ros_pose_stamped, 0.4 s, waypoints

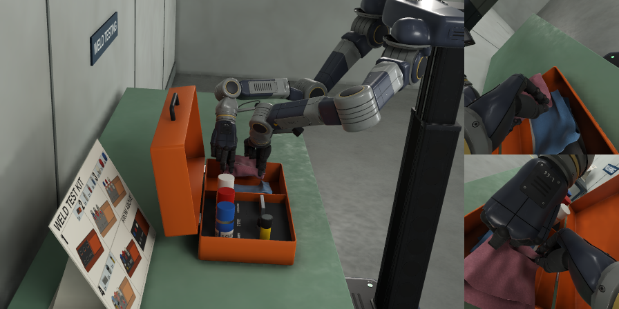R 533 149 84, 0 0 -100, 0 100 0, 0, tips 17 41 124, 25 53 126, 3 46 123, -10 43 56, -22 42 51. L 434 149 83, 0 0 -100, -1 100 0, 0, tips 14 -36 126, 23 -48 125, 8 -50 126, -10 -43 56, -22 -42 51. Base. Camera 568 1774 837, -3 -92 -40, -100 0 7
right_pose: {position: {x: 0.5330, y: 0.1490, z: 0.0837}, orientation: {x: 0.000, y: -1.000, z: 0.000, w: 0.001}}
right_gripper: {position: 0.0000}
right_thumb: {thumb_x: 0.0166, thumb_y: 0.0413, thumb_z: 0.1241}
right_index: {index_x: 0.0245, index_y: 0.0529, index_z: 0.1265}
right_middle: {middle_x: 0.0028, middle_y: 0.0460, middle_z: 0.1227}
right_ring: {ring_x: -0.0105, ring_y: 0.0428, ring_z: 0.0560}
right_little: {little_x: -0.0217, little_y: 0.0417, little_z: 0.0512}
left_pose: {position: {x: 0.4338, y: 0.1487, z: 0.0831}, orientation: {x: -0.003, y: 1.000, z: -0.002, w: 0.001}}
left_gripper: {position: 0.0000}
left_thumb: {thumb_x: 0.0140, thumb_y: -0.0363, thumb_z: 0.1255}
left_index: {index_x: 0.0233, index_y: -0.0482, index_z: 0.1250}
left_middle: {middle_x: 0.0075, middle_y: -0.0499, middle_z: 0.1259}
left_ring: {ring_x: -0.0104, ring_y: -0.0427, ring_z: 0.0559}
left_little: {little_x: -0.0218, little_y: -0.0419, little_z: 0.0512}
base: {forward: 0.0000, left: 0.0000, turn_left: 0.000}

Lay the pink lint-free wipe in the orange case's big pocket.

right_pose: {position: {x: 0.5332, y: 0.1844, z: 0.0739}, orientation: {x: -0.003, y: -1.000, z: 0.002, w: 0.002}}
right_thumb: {thumb_x: 0.0184, thumb_y: 0.0654, thumb_z: 0.1130}
right_index: {index_x: 0.0193, index_y: 0.0362, index_z: 0.1192}
right_middle: {middle_x: 0.0045, middle_y: 0.0391, middle_z: 0.1186}
right_ring: {ring_x: -0.0107, ring_y: 0.0432, ring_z: 0.0557}
right_little: {little_x: -0.0209, little_y: 0.0409, little_z: 0.0510}
left_pose: {position: {x: 0.4342, y: 0.1835, z: 0.0730}, orientation: {x: -0.004, y: 1.000, z: 0.002, w: 0.000}}
left_thumb: {thumb_x: 0.0182, thumb_y: -0.0671, thumb_z: 0.1127}
left_index: {index_x: 0.0194, index_y: -0.0365, index_z: 0.1198}
left_middle: {middle_x: 0.0045, middle_y: -0.0363, middle_z: 0.1182}
left_ring: {ring_x: -0.0097, ring_y: -0.0422, ring_z: 0.0560}
left_little: {little_x: -0.0212, little_y: -0.0415, little_z: 0.0514}
base: {forward: 0.0000, left: 0.0008, turn_left: 0.000}
